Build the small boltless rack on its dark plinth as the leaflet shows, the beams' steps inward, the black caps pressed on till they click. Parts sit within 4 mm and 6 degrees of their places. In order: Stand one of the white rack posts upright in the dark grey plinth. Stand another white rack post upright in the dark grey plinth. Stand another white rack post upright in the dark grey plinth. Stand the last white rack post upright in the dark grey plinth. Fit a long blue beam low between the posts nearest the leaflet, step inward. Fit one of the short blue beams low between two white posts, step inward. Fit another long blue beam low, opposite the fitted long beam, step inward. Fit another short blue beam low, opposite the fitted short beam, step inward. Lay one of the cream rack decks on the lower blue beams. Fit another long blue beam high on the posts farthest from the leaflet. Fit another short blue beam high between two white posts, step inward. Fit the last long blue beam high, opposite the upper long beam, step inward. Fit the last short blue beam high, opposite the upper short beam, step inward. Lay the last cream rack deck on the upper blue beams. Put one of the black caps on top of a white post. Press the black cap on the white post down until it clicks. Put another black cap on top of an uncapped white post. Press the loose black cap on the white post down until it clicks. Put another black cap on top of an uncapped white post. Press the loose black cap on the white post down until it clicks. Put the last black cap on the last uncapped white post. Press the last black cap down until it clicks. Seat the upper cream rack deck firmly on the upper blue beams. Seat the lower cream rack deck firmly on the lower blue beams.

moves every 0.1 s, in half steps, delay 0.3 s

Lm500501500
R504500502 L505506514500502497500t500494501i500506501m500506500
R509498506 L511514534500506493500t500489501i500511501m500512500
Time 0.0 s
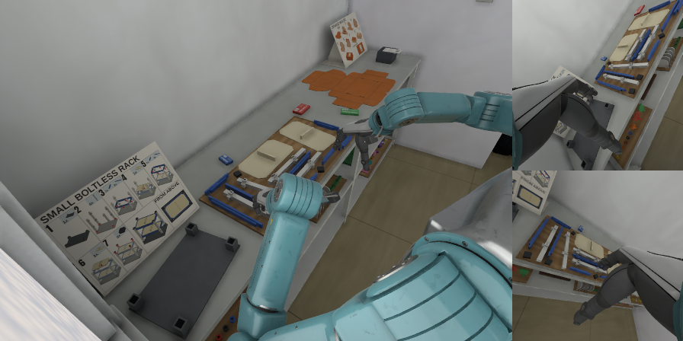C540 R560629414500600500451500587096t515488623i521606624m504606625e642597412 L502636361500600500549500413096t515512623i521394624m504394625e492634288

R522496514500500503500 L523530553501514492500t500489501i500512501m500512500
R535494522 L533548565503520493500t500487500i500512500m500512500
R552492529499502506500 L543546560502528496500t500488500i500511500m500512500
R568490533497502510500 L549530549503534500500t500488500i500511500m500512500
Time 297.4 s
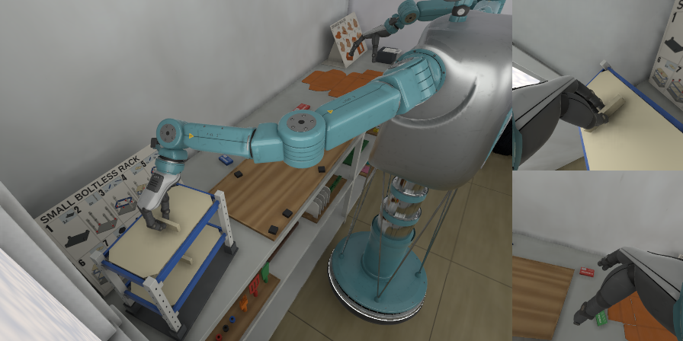C540 R611617572467592477439498579096t515488623i521606624m504606625e714574556 L433635367498600500548501588005t515464625i522444626m504444626e518583373

hold
hold
L500500500
hold
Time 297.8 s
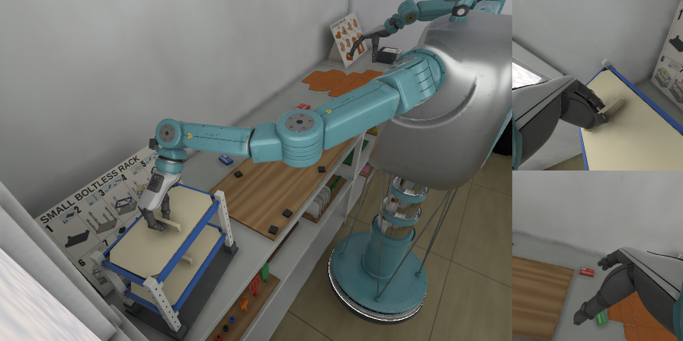C540 R611617572467592477439498579096t515488623i521606624m504606625e714574556 L433635367498600500545501589005t515464625i522444626m504444626e517584374

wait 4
Lt500513499i500492500m500489500
Lt500517498i500489500m500488499
Lt501517498i500489500
L500500500t500509499i500495500m500496499
Lt500497501i499501500m500502500
Lt499492501i499503499
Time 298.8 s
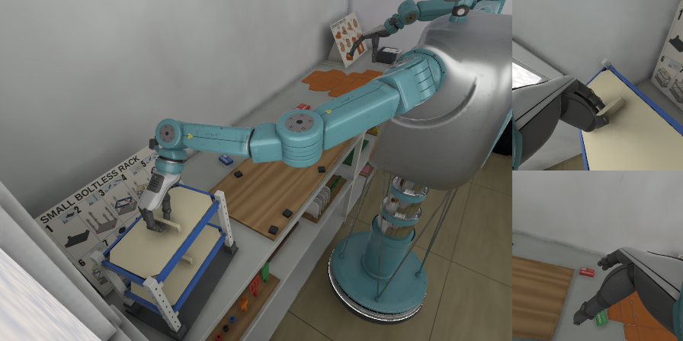C540 R611617572467592477439498579096t515488623i521606624m504606625e714574556 L433635367498600500545501589024t515475624i522436626m504435625e517584374

Li499503500m500503501
Lt500495500
Li500501500
hold
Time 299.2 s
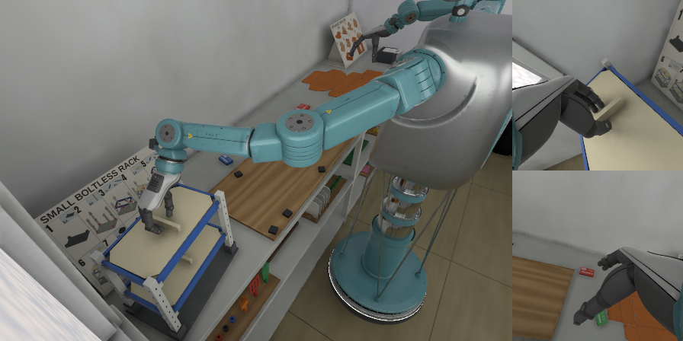C540 R611617572467592477439498579096t515488623i521606624m504606625e714574556 L433635367498600500545501589025t515475624i521435626m504435625e517584374

Lt500499500
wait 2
L500474503500502500500t500505500i500493500m501494499
L499448506500506500500t500507500i500491500m501491499
L497438517499518498500
L495446531499528496500t500504500m500496500
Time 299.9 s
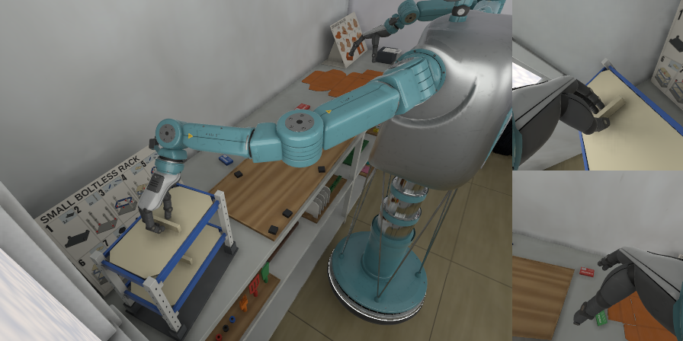C540 R611617572467592477439498579096t515488623i521606624m504606625e714574556 L433635367498600500545501589020t515471624i521437625m504436626e517583374

L485458545500536493500
L475470555499538496500
L470484565499540496500
L475496572499540496500
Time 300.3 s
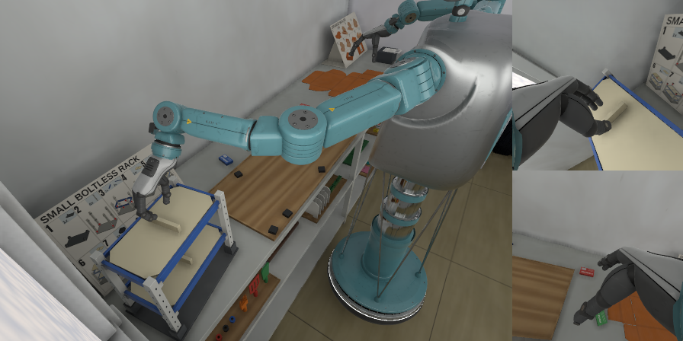C540 R611617572467592477439498579096t515488623i521606624m504606625e714574556 L432623372500600500558500582035t515478624i521428625m504428625e517581374

L484506578499540496500
L495512582499538496500
L504520588500538497500
L510530594500540497500
